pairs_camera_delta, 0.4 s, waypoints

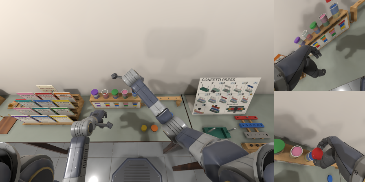R -13 -24 731, 0 62 79, 24 -76 60, 42, tips 15 17 124, 24 75 125, 6 75 125, -10 43 56, -22 42 51. L -213 194 680, 0 61 79, 1 79 -61, 50, tips 15 -14 125, 24 -79 125, 6 -79 126, -10 -40 66, -21 -39 59. Base. Head 0 52. Camera 1588, 0 -61 -79

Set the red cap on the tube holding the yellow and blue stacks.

R: position x=-1 y=+15 z=+16 grip=-15 thumb thumb_x=+1 thumb_y=+15 thumb_z=-2 index index_x=-1 index_y=-7 index_z=-1 middle middle_x=+0 middle_y=-6 middle_z=-1 ring ring_x=+0 ring_y=+0 ring_z=+0 little little_x=+1 little_y=+0 little_z=+0 | L: position x=+0 y=+0 z=+0 grip=+1 thumb thumb_x=+0 thumb_y=+0 thumb_z=+0 index index_x=+0 index_y=+0 index_z=+0 middle middle_x=+0 middle_y=+0 middle_z=+0 ring ring_x=+0 ring_y=+0 ring_z=+0 little little_x=+0 little_y=+0 little_z=+0 | base forward=+0 left=+0 turn_left=+0.0 | head pan=-0.1 tilt=-0.1
